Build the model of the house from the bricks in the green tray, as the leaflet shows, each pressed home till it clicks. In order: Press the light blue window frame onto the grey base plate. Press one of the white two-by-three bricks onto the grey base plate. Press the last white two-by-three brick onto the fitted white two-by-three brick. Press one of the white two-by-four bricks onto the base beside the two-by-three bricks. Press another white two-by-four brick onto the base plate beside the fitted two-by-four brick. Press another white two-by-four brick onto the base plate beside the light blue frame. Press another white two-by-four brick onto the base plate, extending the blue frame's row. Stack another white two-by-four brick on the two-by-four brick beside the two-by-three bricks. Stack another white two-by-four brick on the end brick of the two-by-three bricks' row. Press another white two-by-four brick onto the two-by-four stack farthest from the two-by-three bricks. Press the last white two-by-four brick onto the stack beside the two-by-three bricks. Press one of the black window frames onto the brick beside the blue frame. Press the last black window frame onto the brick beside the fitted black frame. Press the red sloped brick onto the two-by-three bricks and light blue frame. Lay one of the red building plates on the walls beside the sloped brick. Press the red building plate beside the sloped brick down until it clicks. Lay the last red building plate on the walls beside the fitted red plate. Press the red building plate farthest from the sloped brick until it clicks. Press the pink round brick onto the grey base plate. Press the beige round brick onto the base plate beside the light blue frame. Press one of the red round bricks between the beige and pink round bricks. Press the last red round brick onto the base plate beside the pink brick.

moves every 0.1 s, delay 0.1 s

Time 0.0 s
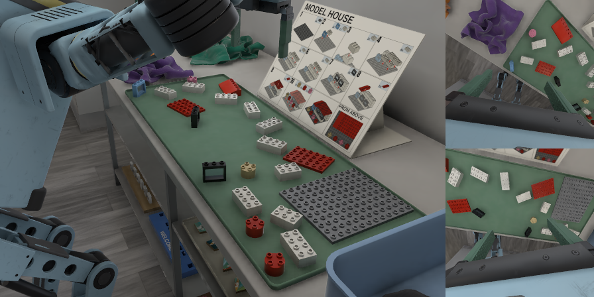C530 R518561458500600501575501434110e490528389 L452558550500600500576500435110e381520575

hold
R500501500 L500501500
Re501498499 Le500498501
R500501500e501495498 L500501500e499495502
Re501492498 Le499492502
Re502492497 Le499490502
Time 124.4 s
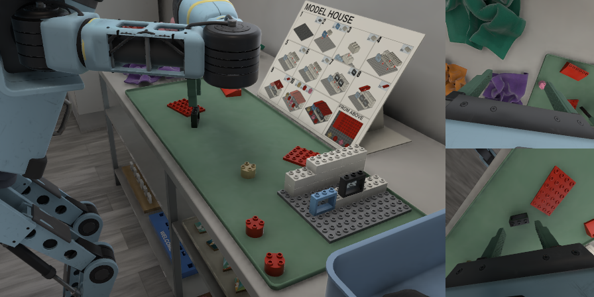C530 R483604494501600501510499600062e504552420 L480584600500600500544500410110e406530619

hold
hold
hold
hold
R500505499
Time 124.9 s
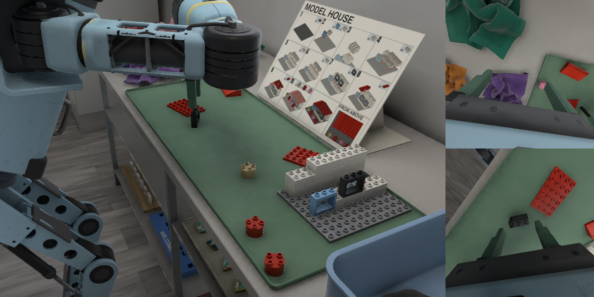C530 R483605494501600501510498600062e504553419 L480584600500600500544500410110e406530619

R499510498
R499516498
R499519499
R500517500500501500500
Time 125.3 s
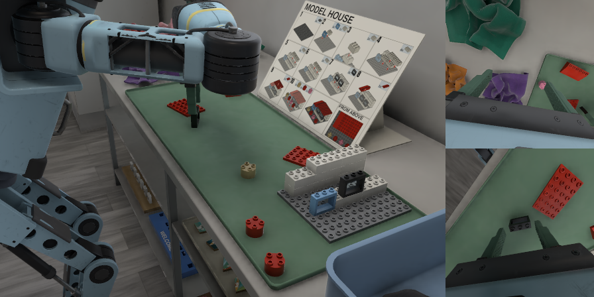C530 R483611493501600501510499600062e504556419 L480584600500600500544500410110e406530619

R500512500
R500506500
hold
hold
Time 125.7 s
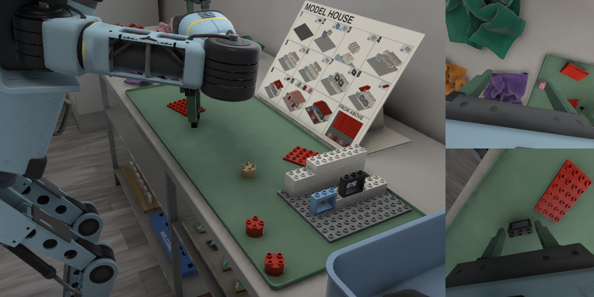C530 R483614493501600501511499599062e503558419 L480584600500600500544500410110e406530619

hold
R500500500500500500460
R500500500500500500460
R500500500500500500460
R500500500500500500490
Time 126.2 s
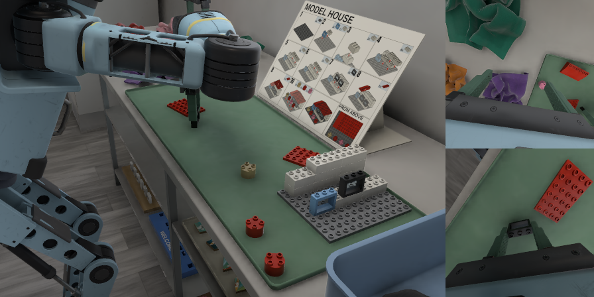C530 R483614493501600501511499599047e503558419 L480584600500600500544500410110e406530619

R500500500500500500490
R500500500500500500490
R500497500
R500492500
R501482499
R503471497500501500500
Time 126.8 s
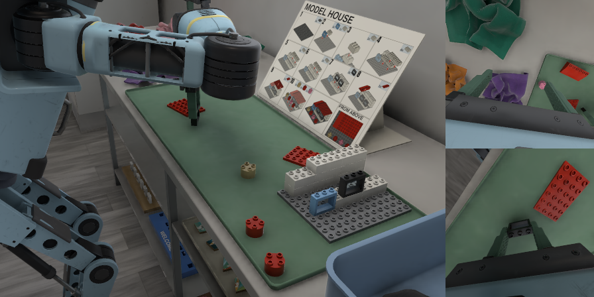C530 R483610493501600501511499599047e504556419 L480584600500600500544500410110e406530619

R510464492500503500500e499478488
R520463484500506500500
R529470477500509501500
R536482471500511501500
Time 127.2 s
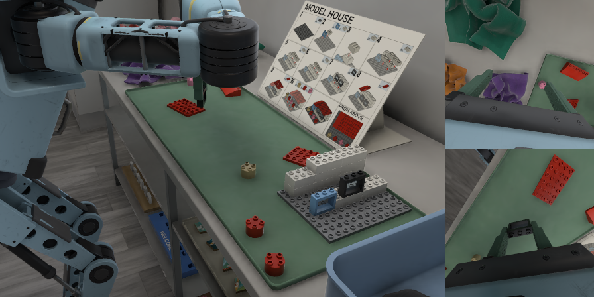C530 R489597488501600502517498599047e503549414 L480584600500600500544500410110e406530619

R539491467500512500500
R540496466499513500500
R541499466499513500500
R541500467500512500500e487498475
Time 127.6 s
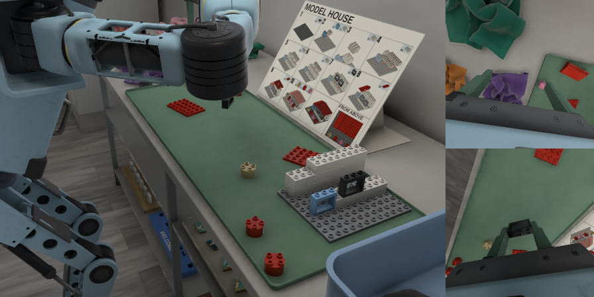C530 R506593474500600502535498594047e498548399 L480584600500600500544500410110e406530619

R540500466500512499500
R540499466499512499500
R540500467499513500500
R540499467500513500500
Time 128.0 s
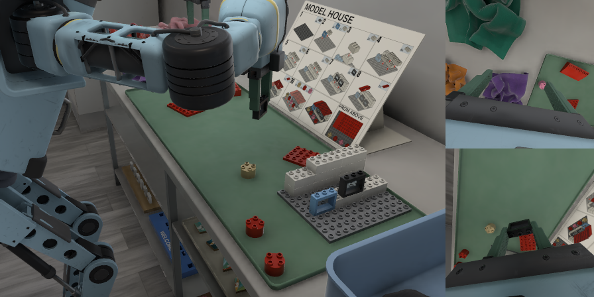C530 R525593458500600502554499584047e492548389 L480584600500600500544500410110e406530619

R540499466500513500500
R540499467500512500500
R540499467499512499500e501496501
R540499467499512499500
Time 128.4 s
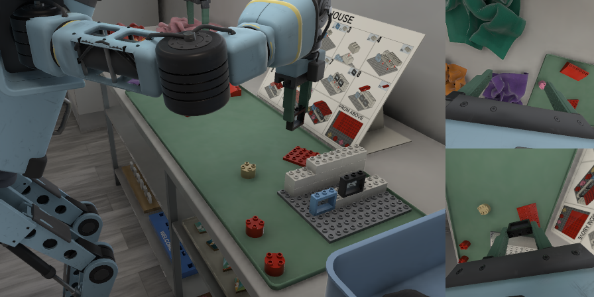C530 R543592443500600502569499573047e490548387 L480584600500600500544500410110e406530619

R540498467500513499500
R540499467500513500500
R540500467499512500500
R540502467499512499500
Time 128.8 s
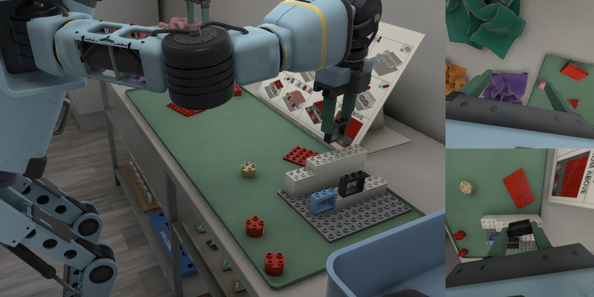C530 R560592428500600502581499558047e493547391 L480584600500600500544500410110e406530619

R536508471499511499500
R531515476499509499500
R523520483499507500500
R513522490500504500500
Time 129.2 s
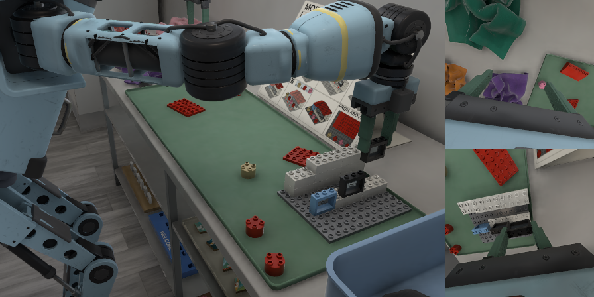C530 R573597417500600502589499546047e498549401 L480584600500600500544500410110e406530619

R506520496500502499500
R503514499
R501507501
hold
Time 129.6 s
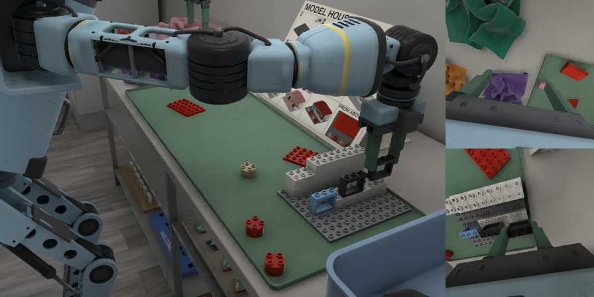C530 R575604415501600502590499544047e499552403 L480584600500600500544500410110e406530619

hold
hold
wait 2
R499504499e498498497
R498507499500500499500
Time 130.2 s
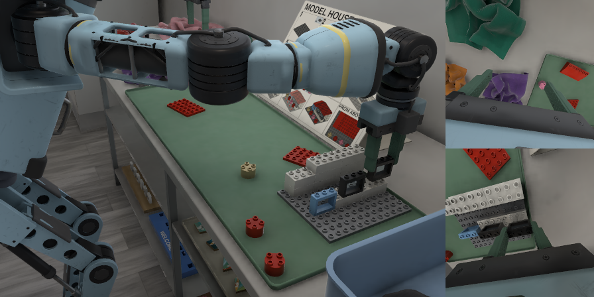C530 R575604416501600502590499544047e499552402 L480584600500600500544500410110e406530619

R498508499
R499507500
R499504501
R499501502
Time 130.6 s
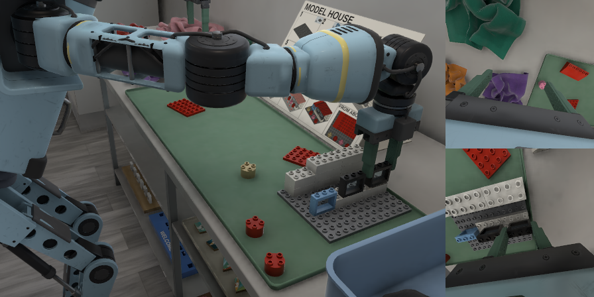C530 R575607415502600502590498544047e498552401 L480584600500600500544500410110e406530619

R499501500
R499501498
R500503499
R500506500
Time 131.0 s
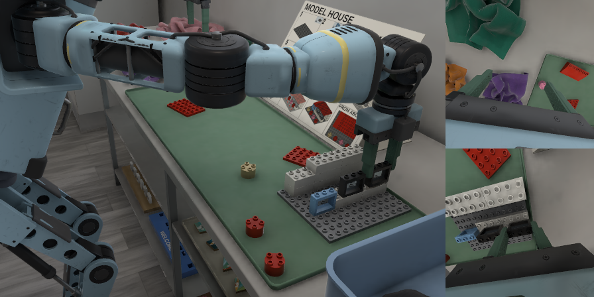C530 R575607415502600502590497544047e498552400 L480584600500600500544500410110e406530619

R500508500
R500509500
R500508500
R500507500
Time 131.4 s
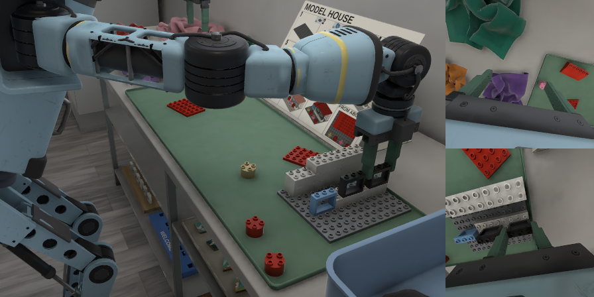C530 R575608415502600502590497544047e498553400 L479584600500600500544500410110e406530619

R500505500
R500502500
hold
hold
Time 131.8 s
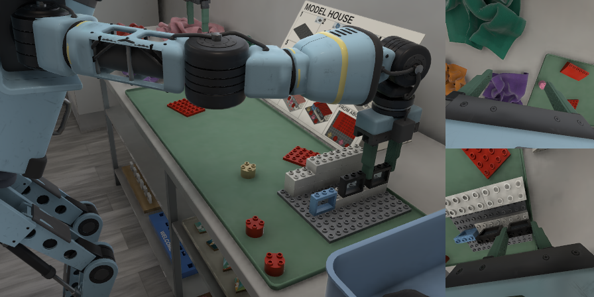C530 R575608415502600502590497544047e498553400 L480584600500600500544500410110e406530619

R500501500500500501510
R500499500500500501505
R500494500
R499488502
